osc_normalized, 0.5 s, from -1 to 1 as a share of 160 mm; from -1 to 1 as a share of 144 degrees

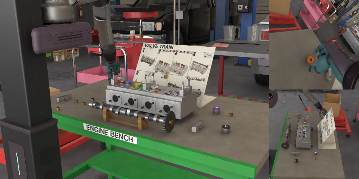R 684 291 49, 0 0 -100, 87 50 0, 36, tips 15 11 124, 15 80 126, 6 44 74, -10 40 66, -21 40 59. Base. Camera -714 -904 499, 78 57 -27, 58 -81 -3

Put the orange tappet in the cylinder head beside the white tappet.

[0.007, 0.003, -0.096, 0.000, 0.000, 0.000, 0.41, 0.000, 0.013, 0.000, 0.000, -0.018, -0.006, 0.000, 0.000, 0.000, 0.000, 0.000, 0.000, 0.000, 0.000, 0.000, 0.000, 0.000, 0.000]
